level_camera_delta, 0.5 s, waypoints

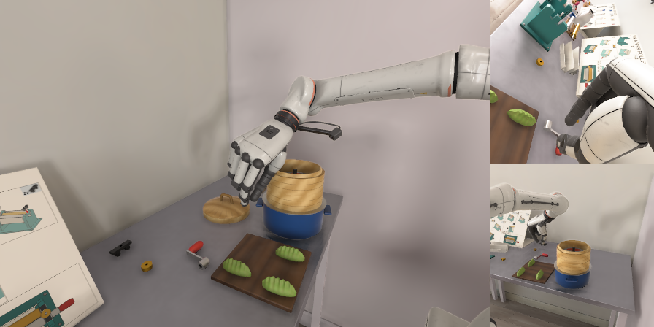R 12 242 513, -28 95 12, -64 -9 -77, 5, tips 21 48 176, 22 86 178, 9 62 105, -14 57 94, -30 56 84. Base. Camera 428, 0 29 96, 100 0 0

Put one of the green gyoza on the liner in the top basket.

R465590460497483504499t500500500i499499500m500500500r500500500l500500500 B500500500
